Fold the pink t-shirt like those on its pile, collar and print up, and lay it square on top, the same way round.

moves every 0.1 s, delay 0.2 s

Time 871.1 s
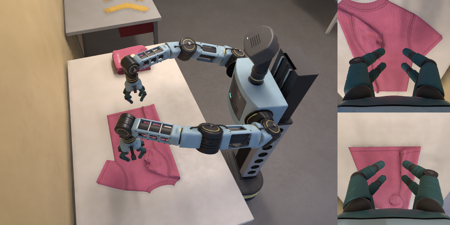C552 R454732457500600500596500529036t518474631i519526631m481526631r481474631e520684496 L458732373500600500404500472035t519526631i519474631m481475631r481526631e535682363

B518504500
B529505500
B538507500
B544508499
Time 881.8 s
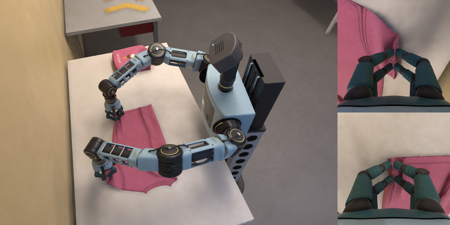C552 R424760448500600499596500529001t519489629i519506627m481508628r481491628e482692497 L426757364500600500404500471000t519510629i519494627m481493628r481508628e500689344

R505494502 L514484504501500499500
R505494502 L515483504
R506494502 L517484505
R507494502 L518482506
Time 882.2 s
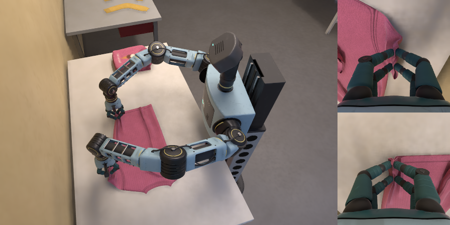C552 R425758449500600500595500530001t519489629i519506627m481508628r481491628e483691498 L430751365500600500404500471000t519510629i519494627m481493628r481508628e503685341

R507494503 L520482506
R508493503 L521480506
R509493503 L523480506
R510493503 L525480507
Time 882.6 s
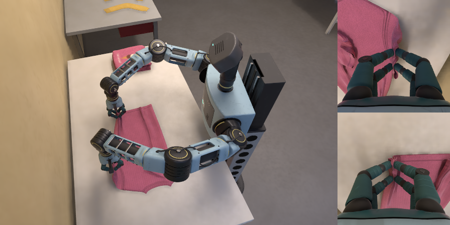C552 R427756449500600500595500530001t519489629i519506627m481508628r481492628e483689500 L436745367500600501404500471000t519510629i519494627m481493628r481508628e506681337

R511493503 L526481508
R511494503 L527482508
R511495503 L527484508
R510496503 L527488508e513490492
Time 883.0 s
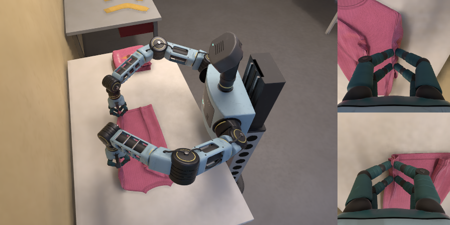C552 R430754450500600500595500530001t519489629i519506627m481508628r481491628e484687503 L444739369500600501404500471000t519510629i519494627m481493628r481508628e512677333

R510497503 L527492508
R509498503 L527496509
R509500503 L527500509
R508501503 L528505508
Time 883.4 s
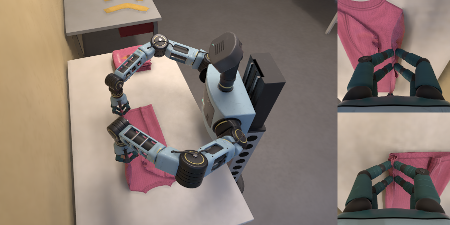C552 R433753451500600500595500530001t519489629i519506627m481508628r481491628e485686506 L453734372500600501404500471000t519510629i519494627m481493628r481508628e517673329

R508501503 L528508508
R508502503 L528511508
R507502502 L527512508
R506503502 L526513508
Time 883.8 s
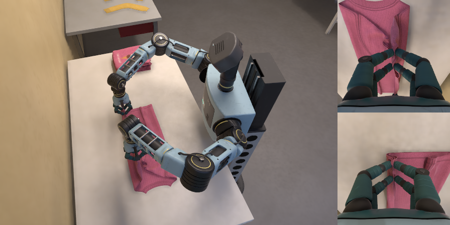C552 R436753452500600500595500530001t519489629i519506627m481508628r481491628e486685509 L463735375500600501404500471000t519510629i519494627m481493628r481508628e521672325

R505503502 L525514508
R505503502 L523514507
R504503501 L522514507e504501497
R503503501 L520513506e503500498
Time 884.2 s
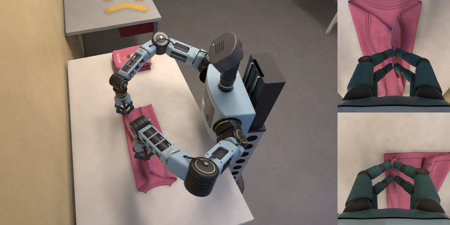C552 R438754453500600500595500530001t519489629i519506627m481508628r481491628e487685510 L472740378500600501404500471000t519510629i519494627m481493628r481508628e524673323

R502503501 L518513505
R501503501 L516512505
R501503500 L515513505
R501503500 L514512504
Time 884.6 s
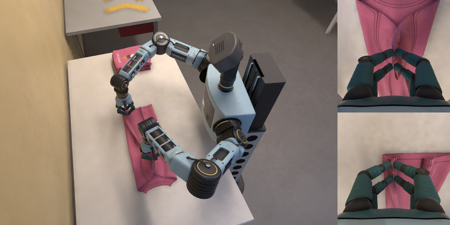C552 R439755453500600500595500530001t519489629i519506627m481508628r481491628e487686511 L479745380500600501404501471000t519510629i519494627m481493628r481508628e525674321

R501503500 L513512504
R501503500 L513512504
R501504500 L512512504
R501504500 L510511503
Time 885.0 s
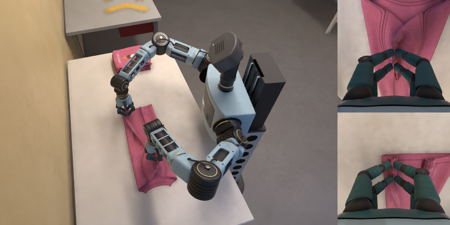C552 R439756453500600500595500530001t519489629i519506627m481508628r481491628e487686511 L483750381501600501404501471000t519510629i519494627m481493628r481508628e526675320

R500503501 L509511502
R500503501 L508511502
R500503500 L507510502m500529480
hold
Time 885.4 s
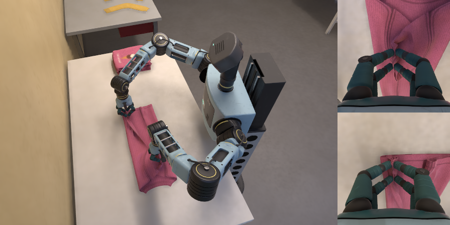C552 R438758453500600500595500530001t519489629i519506627m481508628r481491628e486687510 L487754382501600501404501471000t519510629i519494627m481493628r481508628e525676320

hold
hold
hold
hold
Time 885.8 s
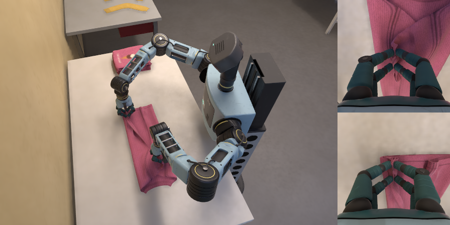C552 R438759453500600500595500530001t519489629i519506627m481508628r481491628e486687510 L488757383501600501404501471000t519510629i519494627m481493628r481508628e525677320

L501500500
L500500500
hold
L500500500
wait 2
R500498501 L500498500
R499496500 L499496500499500501500
R497495500 L498495499
R497496499499501500500 L497495499
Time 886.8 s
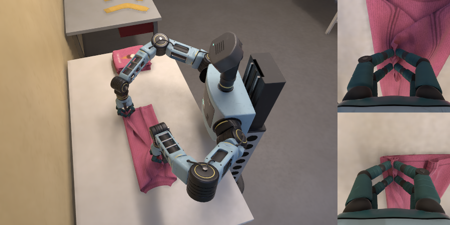C552 R438759453500600500595500530001t519489629i519506627m481508628r481491628e486687510 L488757383501600501404501471000t519510629i519494627m481493628r481508628e525677320

R496497499 L496496499
R496499499 L496498499
R496500500 L496501499
R497501500 L497503499
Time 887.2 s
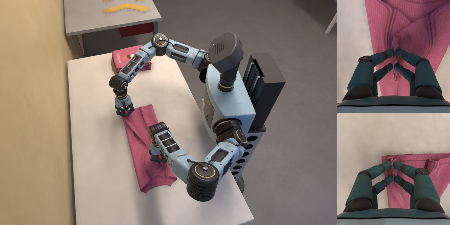C552 R437757452500600500596500529001t519489629i519506627m481508628r481491628e486687509 L487755382500600500404500471000t519510629i519494627m481493628r481508628e525676320

R498501499500500501500 L497504499
R498502499 L498505499
hold
hold
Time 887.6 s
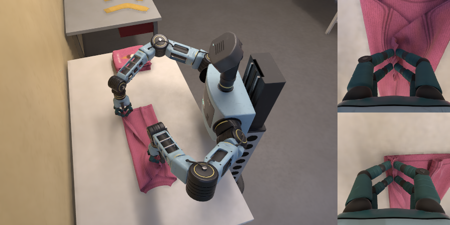C552 R435758452500600499596500529001t519489629i519506627m481508628r481492628e486688508 L485756382500600500404500471000t519510629i519494627m481493628r481508628e524677321

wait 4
Rt500519490i500475484m500473483r500528482 Lt500481491i500524485m500526483r500473483
Rt500518491i500476485m500474484r500527483 L501500501t500483491i500523486m500525484r500474484
R502500501t500513494i500483491m500480490r500520489 L502500501t500487495i500516492m500519490r500481490
Rt500502500i500499500m500496499r500504499 Lt500499500i500501500m500503499r500497499
R503499501t500494502i500510503m500508502r500492502 L503499501t500507502i500490503m500491502r500508502
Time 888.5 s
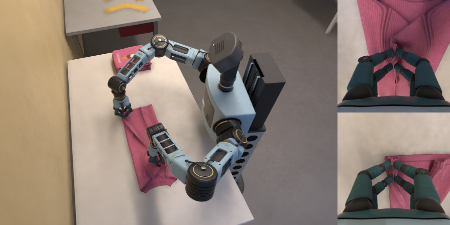C552 R435758452500600500596500529001t519489629i519506627m481508628r481491628e485688508 L485757382500600500404500471000t519510629i519494627m481492628r481508628e524677321

R504499501501500500500t500490502i500514503m500513502r500488502 L504499501t500510502i500485504m500487503r500513503
R504499501t500489502i500515503m500514502r500487502 L504499502t500510502i500485503m500486503r500514503
R504499501i500509501 L504499502i500491501m500491501r500509501
R505499502t500497500m500504500 L504499502t500503500
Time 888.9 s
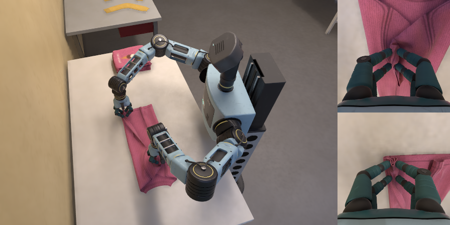C552 R435758452500600500596500529013t519484630i519514630m481514630r481486630e486688509 L485757382500600500404500471013t519516631i519487630m481486630r481513630e524677321

R505499502t500498500i500503500m500503500r500497500 L505499501t500503500i500497500m500497500r500503500
R505499502 L506500501
R505498502t500498500r500498500 L506500502t500502500i500498500m500498500r500502500
R506499502t500499500 L506500502
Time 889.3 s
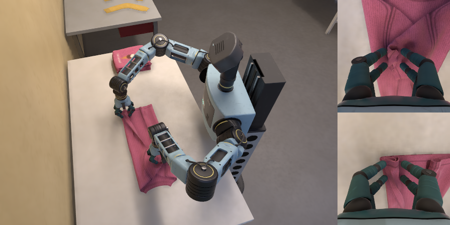C552 R437758452500600500596500529029t519477631i519522631m481522631r481478631e486687509 L486757382500600500404500471027t519522631i519478631m481478631r481522631e524677320

R506499502t500499500i500501500m500501500 L506499502t500501500i500498500
R507499502 L506499502t500501500i500499500m500499500r500501500
R508499502t500499500i500501500m500501500r500499500 L507499502t500501500i500499500m500499500r500501500
R510499503i500501500 L509500503
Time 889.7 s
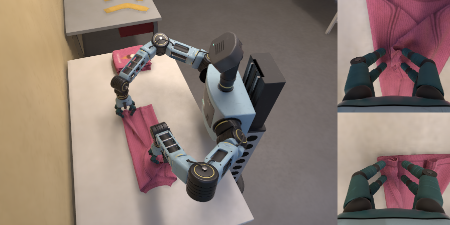C552 R438758453500600500596500529032t519476631i519524631m481524631r481476631e487687511 L488757383500600500404500471032t519524631i519476631m481476631r481524631e524677320

R511499503i500501500m500501500r500499500 L511500503t500501500i500499500m500499500r500501500
R512498503i500501500 L511499503
R512498503 L512499503
R512498504 L511499504
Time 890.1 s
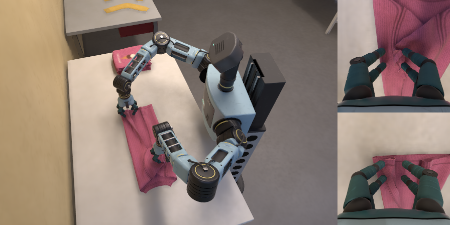C552 R441758454500600500596500529034t519475631i519525631m481525631r481475631e488686513 L491757384500600500404500471034t519525631i519475631m481475631r481525631e525677320

R512498504t500499500i500501500m500501500r500499500 L511499504
R512498504 L511499504
R511497504 L510499503
R510496503 L509498502
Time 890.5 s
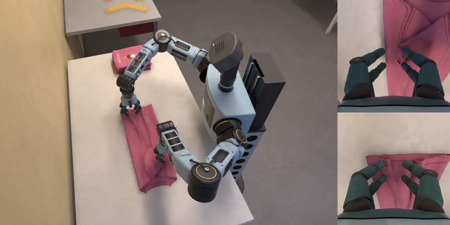C552 R445757455499600500596500529035t519474631i519526631m481525631r481475631e489686516 L495757385500600500404500471035t519526631i519474631m481475631r481525631e526676320

R509494503e504494504 L508496502
R508489502 L507491502
R508485502 L507485502
R507481502 L506480502
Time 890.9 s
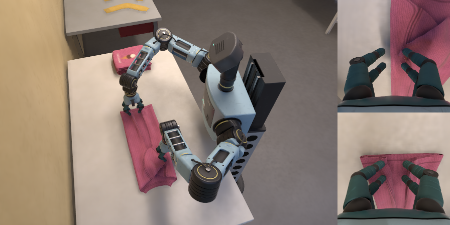C552 R449756456499600500596500529036t519474631i519526631m481526631r481474631e490684518 L498756386500600500404500471035t519526631i519474631m481475631r481525631e526676319

R506480502 L505479502
R504485502 L504485501
hold
hold
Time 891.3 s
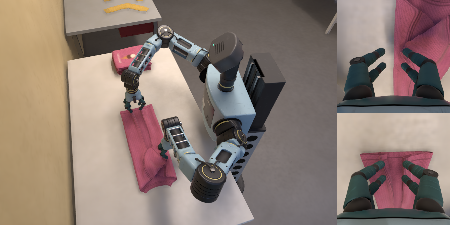C552 R451750457500600500596500529036t519474631i519526631m481526631r481474631e492682520 L500750386500600500404500471035t519526631i519474631m481475631r481525631e529675319

R501499500
hold
B500499501
B501495509
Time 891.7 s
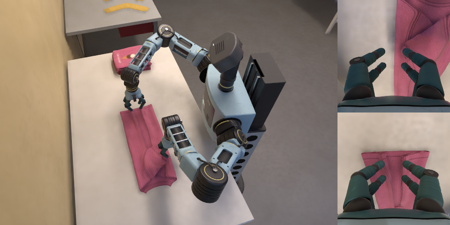C552 R451748457500600500596500529036t519474631i519526631m481526631r481474631e493681520 L500748387500600500404500471035t519526631i519474631m481475631r481525631e529674319

B502486523
B503476540
B505468553
B507462563
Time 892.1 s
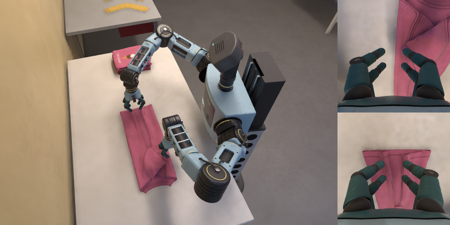C552 R450748455500600501595500532036t519474631i519526631m481526631r481474631e489681520 L501748386500600500405500468035t519526631i519474631m481475631r481525631e532674320

R500500501 B507459568
B507459569
B507461564
B506466555
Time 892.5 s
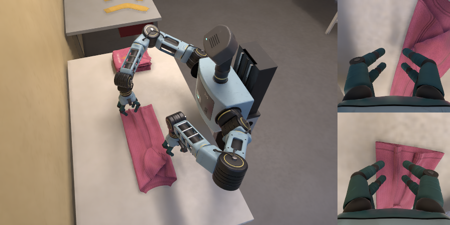C552 R443748448500600500588500548036t519474631i519526631m481526631r481474631e471681519 L506748390500600500412500452035t519526631i519474631m481475631r481525631e548674329

B504474543
B502484527
R502499499500500500500 B501494511
hold
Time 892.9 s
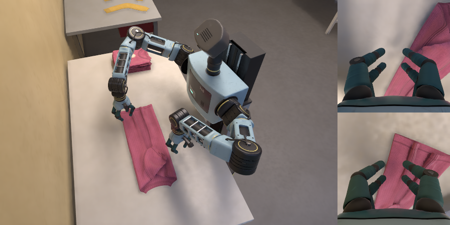C552 R438748441500600500578500562036t519474631i519526631m481526631r481474631e453681515 L509748394500600500422500438035t519526631i519474631m481475631r481525631e561674341

R502499499
hold
hold
hold
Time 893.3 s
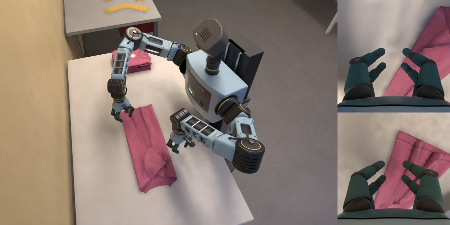C552 R438748439500600500577500564036t519474631i519526631m481526631r481474631e451681514 L510748393500600500423500436035t519526631i519474631m481475631r481525631e563674342

hold
R501499501500499500500 L500499501
R500499503500495500500 L497499508500496500500
R498500506500491500500 L493498515500492500500t500501500i500499500m500499500r500501500
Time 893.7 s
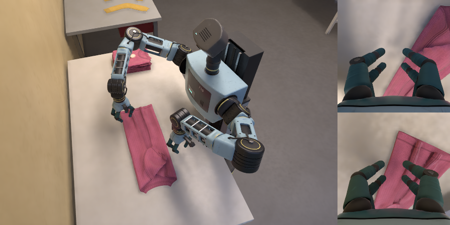C552 R438748440500600500577500564036t519474631i519526631m481526631r481474631e451681514 L510748394500600500423500436035t519526631i519474631m481475631r481525631e563674342

R497500508500487500500 L490497522500489500500
R497500509500485500500i500501500m500501500r500499500 L487497525500488500500
R498500509500483500500 L486497527500487500500m500499500r500501500
R498500510500483500500 L486497528500486501500
